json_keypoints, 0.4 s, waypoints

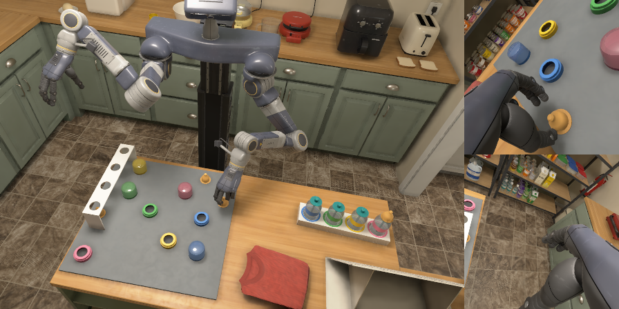R 400 -414 405, 0 0 -100, 91 -42 0, 96, tips 15 -12 123, 21 106 124, 4 106 125, -13 107 122, -28 104 102. L 454 153 64, 0 0 -100, -94 35 0, 44, tips 15 -17 125, 24 -76 126, 7 -77 126, -10 -41 66, -21 -39 60. Base. Camera 1206 244 1113, -68 -7 -73, -17 98 7
{"right": {"points": [399.7, -414.8, 524.6, 347.5, -389.8, 404.6, 452.5, -439.0, 404.7], "thumb": [15.0, -12.0, 123.1], "index": [21.1, 105.7, 124.2], "middle": [4.0, 106.3, 125.3], "ring": [-12.5, 106.7, 121.6], "little": [-28.1, 104.4, 102.2]}, "left": {"points": [453.6, 152.3, 184.1, 424.2, 163.7, 64.0, 484.0, 141.5, 64.2], "thumb": [14.9, -17.5, 124.6], "index": [24.1, -75.8, 125.7], "middle": [6.8, -76.7, 125.6], "ring": [-9.7, -40.7, 66.1], "little": [-20.9, -39.0, 59.8]}, "base": [0.0, 0.0, 0.000]}

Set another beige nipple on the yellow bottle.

{"right": {"points": [399.4, -414.7, 524.8, 347.2, -389.6, 404.7, 452.2, -438.9, 404.8]}, "left": {"points": [453.2, 152.3, 144.8, 429.9, 161.4, 24.7, 477.9, 143.8, 25.0], "thumb": [15.0, -23.4, 124.6], "index": [24.1, -68.5, 125.7], "middle": [6.6, -69.4, 125.6], "little": [-20.7, -39.0, 59.9]}, "base": [0.0, -0.1, 0.000]}
